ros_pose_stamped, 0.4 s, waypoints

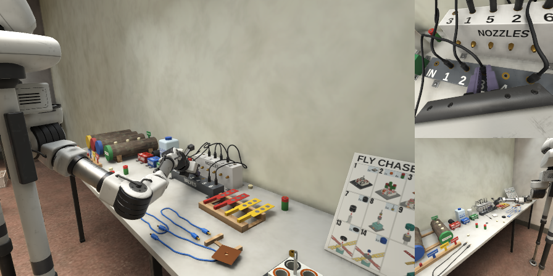R 820 -149 61, 80 7 -59, 9 -100 0, 13. Base. Camera -138 -900 504, 80 56 -22, 57 -82 -4
pose: {position: {x: 0.8204, y: -0.1493, z: 0.0615}, orientation: {x: -0.891, y: -0.040, z: -0.452, w: 0.020}}
gripper: {position: 0.0125}
base: {forward: 0.0000, left: 0.0000, turn_left: 0.000}

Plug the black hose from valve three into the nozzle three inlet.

pose: {position: {x: 0.8183, y: -0.1494, z: 0.0633}, orientation: {x: -0.890, y: -0.040, z: -0.453, w: 0.020}}
gripper: {position: 0.0315}
